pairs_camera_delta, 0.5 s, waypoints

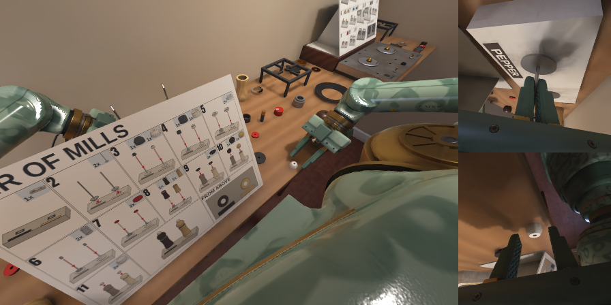R 213 19 485, -52 72 45, 51 69 -51, 38. L -262 -26 467, 60 26 76, -37 -74 55, 5. Base. Head -39 53. Camera 428, 0 -60 -80

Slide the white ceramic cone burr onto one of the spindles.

R: position x=-12 y=+13 z=+6 rotation rx=-0.1 ry=+0.0 rz=+0.0 | L: position x=+0 y=+0 z=-1 rotation rx=+0.1 ry=-0.2 rz=+0.0 grip=-4 | base forward=+0 left=+0 turn_left=+0.0
